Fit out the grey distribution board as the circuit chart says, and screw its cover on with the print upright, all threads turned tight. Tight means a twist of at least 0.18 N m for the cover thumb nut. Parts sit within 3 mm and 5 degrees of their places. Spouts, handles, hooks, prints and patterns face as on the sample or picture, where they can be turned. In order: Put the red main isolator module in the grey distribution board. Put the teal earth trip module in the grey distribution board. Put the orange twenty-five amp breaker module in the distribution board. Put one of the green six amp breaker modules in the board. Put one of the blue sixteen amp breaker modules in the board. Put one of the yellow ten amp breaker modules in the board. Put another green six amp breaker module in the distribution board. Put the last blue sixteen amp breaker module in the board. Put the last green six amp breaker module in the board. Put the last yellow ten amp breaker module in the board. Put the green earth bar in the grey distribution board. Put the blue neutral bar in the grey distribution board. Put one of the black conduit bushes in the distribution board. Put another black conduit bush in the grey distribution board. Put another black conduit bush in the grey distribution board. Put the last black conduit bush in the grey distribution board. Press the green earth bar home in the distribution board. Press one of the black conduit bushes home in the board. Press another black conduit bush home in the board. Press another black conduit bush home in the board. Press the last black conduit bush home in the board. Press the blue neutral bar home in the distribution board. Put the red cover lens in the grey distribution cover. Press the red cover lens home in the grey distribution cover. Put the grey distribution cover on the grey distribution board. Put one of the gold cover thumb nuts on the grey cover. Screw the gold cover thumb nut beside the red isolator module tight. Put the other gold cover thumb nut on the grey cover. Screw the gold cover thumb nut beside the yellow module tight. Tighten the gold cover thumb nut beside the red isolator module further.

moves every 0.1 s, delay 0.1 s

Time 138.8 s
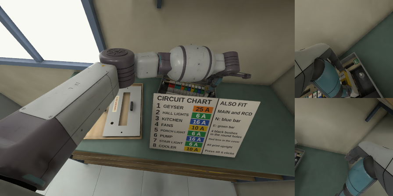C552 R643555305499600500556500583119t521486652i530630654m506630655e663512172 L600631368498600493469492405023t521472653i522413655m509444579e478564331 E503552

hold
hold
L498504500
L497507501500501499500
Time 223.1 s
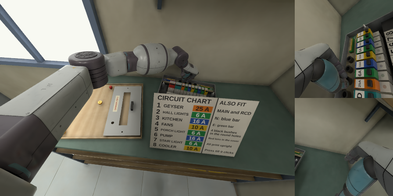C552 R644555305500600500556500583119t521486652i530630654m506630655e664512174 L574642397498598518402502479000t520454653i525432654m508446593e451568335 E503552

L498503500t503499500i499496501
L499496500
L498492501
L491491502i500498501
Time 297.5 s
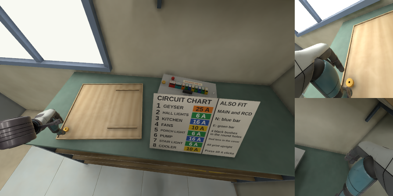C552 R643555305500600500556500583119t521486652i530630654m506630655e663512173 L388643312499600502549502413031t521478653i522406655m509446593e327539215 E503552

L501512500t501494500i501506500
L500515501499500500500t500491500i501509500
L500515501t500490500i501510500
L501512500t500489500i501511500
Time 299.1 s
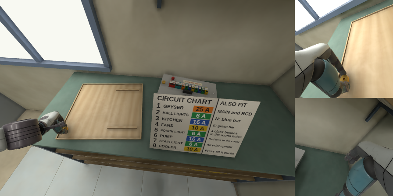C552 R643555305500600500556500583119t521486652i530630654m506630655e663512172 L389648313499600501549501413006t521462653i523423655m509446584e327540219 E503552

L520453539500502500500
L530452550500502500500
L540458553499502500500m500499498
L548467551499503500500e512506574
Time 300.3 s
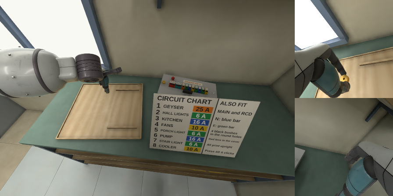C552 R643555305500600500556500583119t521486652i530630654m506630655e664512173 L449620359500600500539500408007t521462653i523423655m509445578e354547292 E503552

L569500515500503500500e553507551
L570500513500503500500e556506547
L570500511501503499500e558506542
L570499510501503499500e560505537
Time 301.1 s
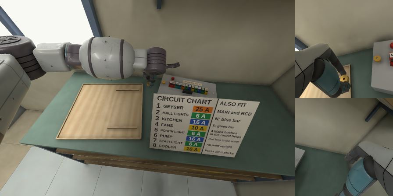C552 R643556305500600500556500583119t521486652i530630654m506630655e664512173 L510620369499600500531501405007t521462653i523423655m509445578e405552329 E503552

L570500502501503499500e565504516
L571499501e566503512
L571500500501502500500e567504508
L571499499501503500500e566502503
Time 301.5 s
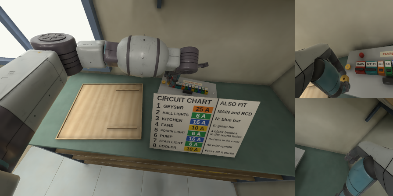C552 R643555305500600500556501583119t521486652i530630654m506630655e664512173 L541620369499600500528500404007t521462653i523423655m509445578e435554336 E503552

L571500498500503499500e566502499
L570499497501502499500e566501495
L570502496501502499500e567503491
L570504495501502499500e566505486
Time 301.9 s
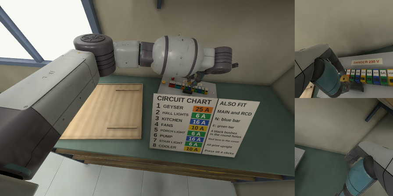C552 R643555305500600500556500583119t521486652i530630654m506630655e663512173 L572620368499600500524500403007t521462653i523423655m509445578e465554335 E503552

L567512494501502499500e564507482
L562519494501502499500e560517477
L549523495e547527477
L533522497501501499500
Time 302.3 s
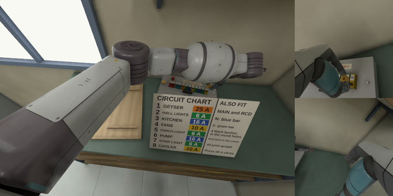C552 R643555305500600500556500583119t521486652i530630654m506630655e663512173 L601625365499600500521500402007t521462653i523423655m509445578e493558327 E503552

L516517499
L505508501
L499505501
hold
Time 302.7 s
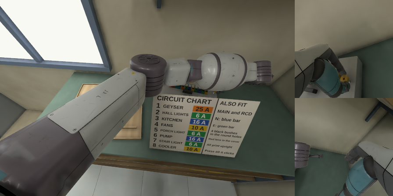C552 R643555305500600500556500583119t521486652i530630654m506630655e663512172 L611631363499600500521500402007t521462653i523423655m509445578e503564321 E503552

Lt503485496
hold
hold
L501500501
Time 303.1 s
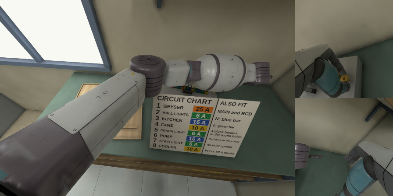C552 R643555305499600500556500583119t521486652i530630654m506630655e663512172 L611632364500600500521500402007t522462653i524423655m509445578e503565321 E503552

L502501502
L502502501500500501500
L501503500
L500505500
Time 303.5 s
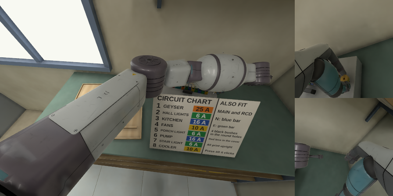C552 R643555305500600500556500583119t521486652i530630654m506630655e663512172 L611632364499600500521500402007t523462653i524423655m509445578e504565320 E503552

L500507500
L500507500
L499508500500502500500e497511498
L499507500500512500500e485515503
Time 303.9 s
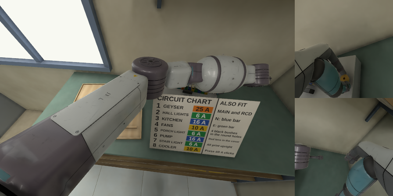C552 R643555305500600500556500583119t521486652i530630654m506630655e663512173 L612634364499600501521501402007t523462653i524423655m509445578e505566320 E503552

L498507500500523500500
L499503500500536499500
L499502500499544500500e455497519
L499501500499540500500
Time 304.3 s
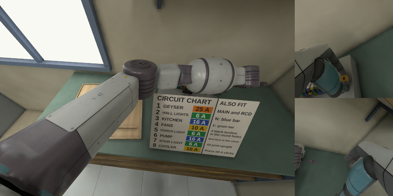C552 R643556305499600500556500583119t521486652i530630654m506630655e663512173 L612636364499600501488501401007t522462653i523423655m509445578e494570324 E503552

L501500500500531499500
L501500500500517498500
L501500500499506499500
L501500500
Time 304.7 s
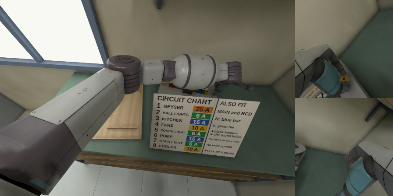C552 R643555305499600500556500583119t521486652i530630654m506630655e664512172 L611636364500600502446501416007t523462653i524423655m509445578e483569328 E503552

hold
Lt500488497i502512497
Lt500496499i501504499
Lt500501500i500499500
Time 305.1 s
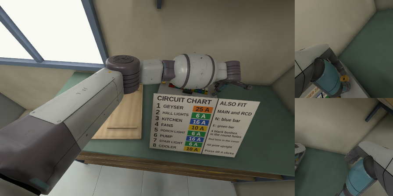C552 R643555305500600500556500583119t521486652i530630654m506630655e663512173 L611636364500600501445501416008t523462653i524423655m509445578e482569328 E503552

hold
Li500499500
Lt501500500
Lt501503500i500497500
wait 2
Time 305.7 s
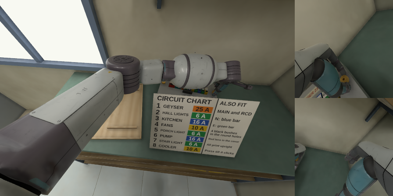C552 R643555305500600500556500583119t521486652i530630654m506630655e663512173 L611636364500600501445501416012t523465653i524421655m509445578e482569328 E503552

Lt499500500i499499500m500501506
L500501500i500499500m500501507
L499503500501500499500i500499500m499499509
L499505499t499500500i500499500m500500505e496509499
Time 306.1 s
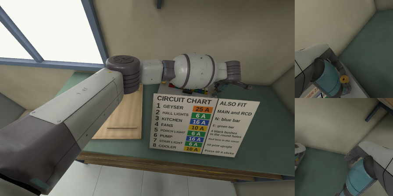C552 R643555305499600500556500583119t521486652i530630654m506630655e663512173 L611636364500600501445501416014t522467653i523418655m509446583e482569328 E503552

L499504499501500499500m500500503
L499503500m500500503
hold
Lm500500503
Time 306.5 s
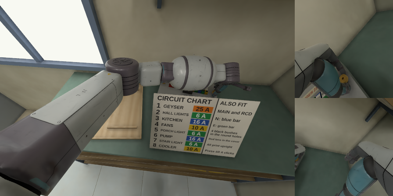C552 R643555305500600500556500583119t521486652i530630654m506630655e664512173 L611637364501600502445503416014t522466653i523417655m509445589e481571328 E503552

Lt500502501
L499499501
L498496502
L494496505
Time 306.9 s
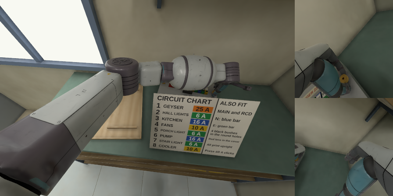C552 R643555305499600500556500583119t521486652i530630654m506630655e663512172 L611636364501600502445502416015t521467654i523417655m509446592e481571328 E503552

L489498506m500500501
L486500500t500499500
L489500492
L507500484
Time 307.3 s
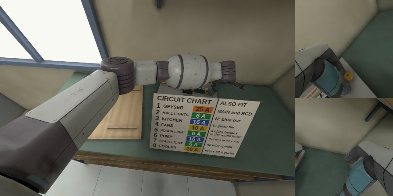C552 R643555305499600500556500583119t521486652i530630654m506630655e663512172 L607635364502600502445503416015t521467654i523417655m509446593e477571329 E503552

L527500482e526499493
L533500496e533496492
L523500515i501508499e525495494
L496500526i500502500
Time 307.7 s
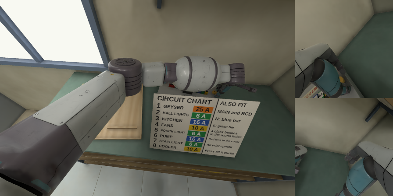C552 R643555305500600500556500583119t521486652i530630654m506630655e663512173 L615636362501600502445502416015t521467654i523416655m509446593e483571327 E503552

L474499523
L467500505t496498499
L475501488t491493498e474501506
L504501475
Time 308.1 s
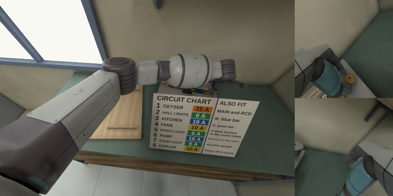C552 R643555305499600500556500583119t521486652i530630654m506630655e664512172 L607635366502600502446503416016t522468654i523417655m509446593e479571329 E503552

L527500478t500499500
L534501495
L524501514i501507498
L495499526i500502499e500494502
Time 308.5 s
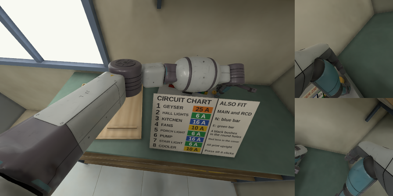C552 R643556305499600500556500583119t521486652i530630654m506630655e663512173 L615636362501600502445503416015t521467653i523417655m509445593e483572327 E503552

L472499523e477495509
L467500505
L475501488t490494498i500499500
L504501476t496496499
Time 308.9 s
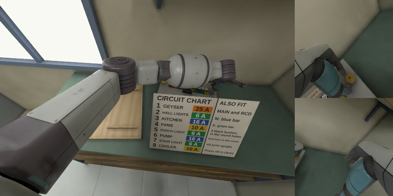C552 R643555305499600500556500583119t521486652i530630654m506630655e664512172 L607636366502600502446503416016t522468654i523418654m509445593e479570329 E503552

L527501478t500499500
L534500495i500502500e532496492
L523500514i501507499e525494494
L495499526i500502500e500495502
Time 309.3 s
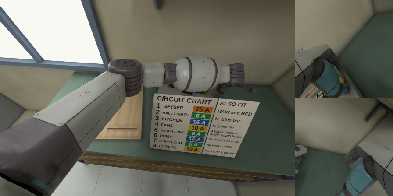C552 R643556305499600500556500583119t521486652i530630654m506630655e663512173 L615636362501600502445503416015t521466653i523416655m509445593e483572327 E503552

L473500523
L467500506
L475501488t491494498
L504501475
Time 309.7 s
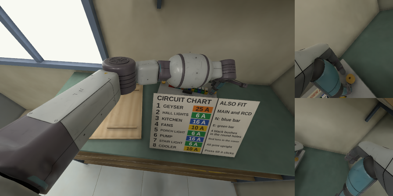C552 R643555305499600500556500583119t521486652i530630654m506630655e664512172 L607635366502600502446503416016t522468654i523417655m509445593e479571329 E503552

L527501478t500499500e524499494
L533500495
L523500514i501507499
L496499526i500502500
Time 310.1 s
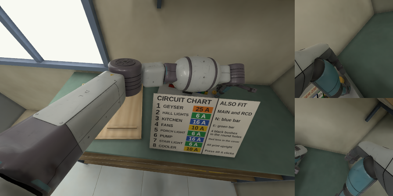C552 R643555305499600500556500583119t521486652i530630654m506630655e663512173 L615636362501600502445503416015t521466653i523417655m509445593e483571327 E503552

L473499523e477498507
L467500506e468499509
L475501489t491494499e474501507
L504502475
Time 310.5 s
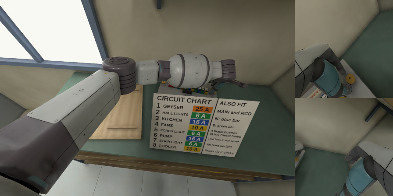C552 R643555305499600500556500583119t521486652i530630654m506630655e664512172 L607635367502600502446503416016t522468654i523417655m509445593e479571329 E503552

L527500478t499499500
L533499495t501500500
L523500514
L495500526e500495501
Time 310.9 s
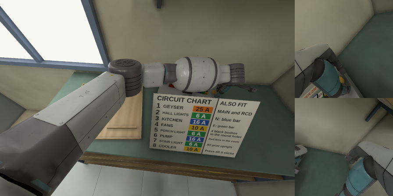C552 R643555305499600500556500583119t521486652i530630654m506630655e663512173 L615636362501600502445503416014t521466653i523417655m509445593e483572327 E503552

L473500523e477496508
L467500506e468500509
L475501488t490494499e474503506
L504500476t496496499e500502499
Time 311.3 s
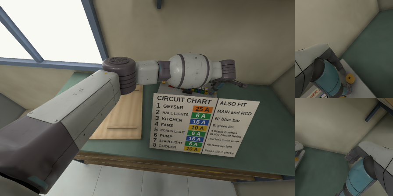C552 R643555305499600500556500583119t521486652i530630654m506630655e664512172 L607636366502600502446503416016t523468654i523417655m509445593e479571329 E503552

L527501478t499499500e524501494
L533500495t501500500
L523500514
L496498526
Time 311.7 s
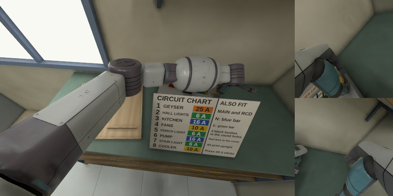C552 R643555305499600500556501583119t521486652i530630654m506630655e663512173 L615636362501600502445502416015t521467654i523417655m509445593e483571327 E503552

L472500523
L466500506e468499509
L475501488t490494499e474500507
L504501475e500502499
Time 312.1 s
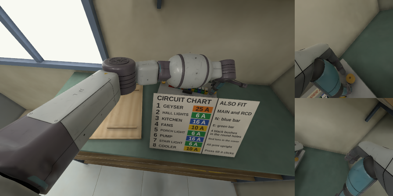C552 R643555305500600500556500583119t521486652i530630654m506630655e664512172 L607635367502600502446503416016t522468654i523417655m509445593e479571329 E503552

L527502478t500499500e524502493
L534500495e532498492
L523501514e525497494
L495499526
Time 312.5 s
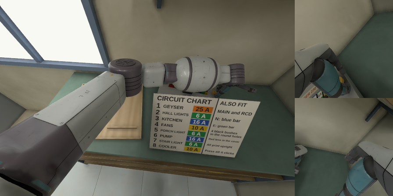C552 R643555305499600500556501583119t521486652i530630654m506630655e663512173 L615636362501600502445502416015t521467654i523417655m509445593e483571327 E503552

L472498523
L467500505
L475500489t491494498e474501506
L504501476
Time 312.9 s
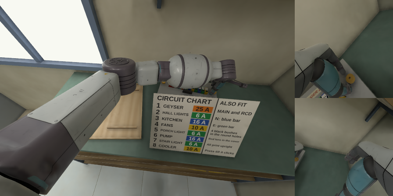C552 R643555305500600500556500583119t521486652i530630654m506630655e664512172 L607636366502600502446503416016t522468654i523417655m509445593e479571329 E503552

L527501478t500499500
L533501494
L523501514e525495494
L495499527e500494502
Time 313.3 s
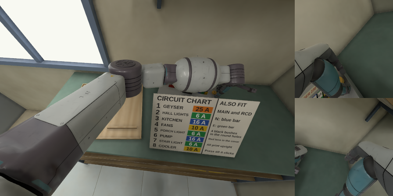C552 R643556305499600500556500583119t521486652i530630654m506630655e663512173 L615636362501600502445503416015t521466653i523417655m509445593e483572327 E503552

L472499523e477498508
L467500505e468501509
L475501488t490494498
L504501476
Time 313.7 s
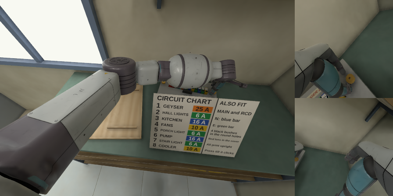C552 R643555305499600500556500583119t521486652i530630654m506630655e664512172 L607636366502600502446503416016t522468654i523417655m509445593e479571329 E503552

L526501479t499499500
L533501495t501501500
L523501514e525495494
L496499526e501493502
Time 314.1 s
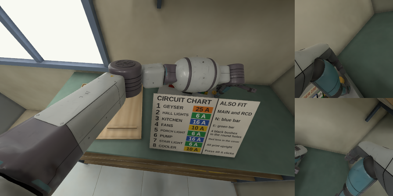C552 R643556305499600500556500583119t521486652i530630654m506630655e663512173 L615636362501600502445503416015t521467653i523417655m509445593e483572327 E503552

L474499524
L473499510
L484500497t491492499
L502501488t496493499
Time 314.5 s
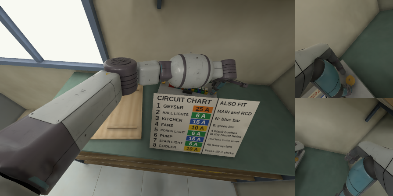C552 R643555305500600500556500583119t521486652i530630654m506630655e664512172 L609636368502600502446503416017t522469653i523417655m509445593e480571328 E503552

L511501489t500498500
L509500494
hold
Lt501501500
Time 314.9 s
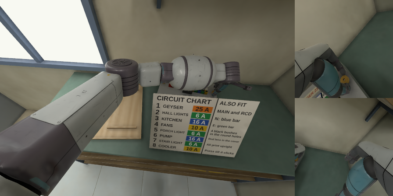C552 R643555305499600500556500583119t521486652i530630654m506630655e663512173 L611636364501600502445503416014t521466653i523417655m509445593e480572328 E503552

hold
hold
hold
L501500499
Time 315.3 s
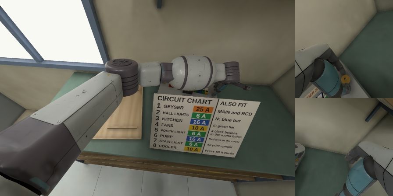C552 R643555305500600500556500583119t521486652i530630654m506630655e664512172 L611636364501600502445503416015t522467653i523417655m509445593e481572328 E503552

L501500499
hold
hold
hold
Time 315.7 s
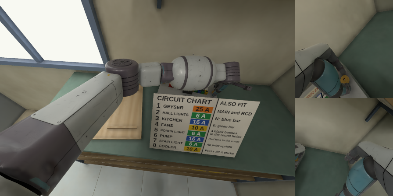C552 R643555305499600500556500583119t521486652i530630654m506630655e663512172 L611636364501600502445503416015t522467653i523417655m509445593e481572328 E503552

hold
L494500504
L487500506e488497504
L484500501
L489500492
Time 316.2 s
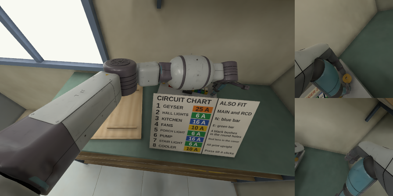C552 R643555305499600500556500583119t521486652i530630654m506630655e663512173 L608636365501600502445503416015t522467653i523417655m509445593e478572329 E503552

L508501484
L528500482
L533500495e532497492
L523500514i501508498e525494494
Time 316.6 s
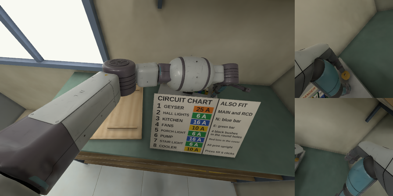C552 R644555305500600500556500583119t521486652i530630654m506630655e664512172 L611636361502600502446503416018t522467653i522411656m509445593e481573328 E503552

L496499526i500502499e500495501
L473500523e477499508
L467500505t496498500i500499501
L475500488t491493499
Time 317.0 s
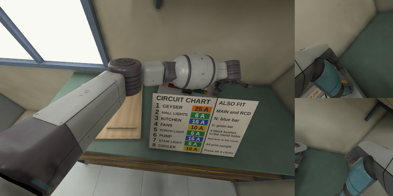C552 R643556305499600500556500583119t521486652i530630654m506630655e663512173 L611636367501600502445502416020t529473654i523418654m509445593e481571328 E503552

L504500475
L527501477t500499500e524500493
L534501495
L524500514t501501500i501508498
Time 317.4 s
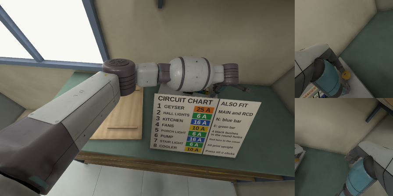C552 R644555305500600500556500583119t521486652i530630654m506630655e664512172 L611636361502600502446503416017t520466653i522411656m509445593e480572328 E503552

L495500526i500502499
L472499523e477498508
L467500505e468499510
L476501488t491494499
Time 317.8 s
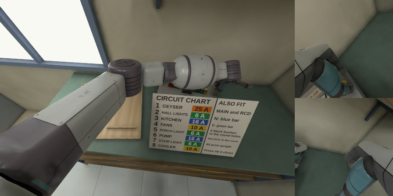C552 R643556305499600500556500583119t521486652i530630654m506630655e663512173 L611636367501600502445502416020t529472654i523418655m509445593e481571328 E503552

L504501475
L527500478t500499500
L534500494
L523501514i501507499e526495494
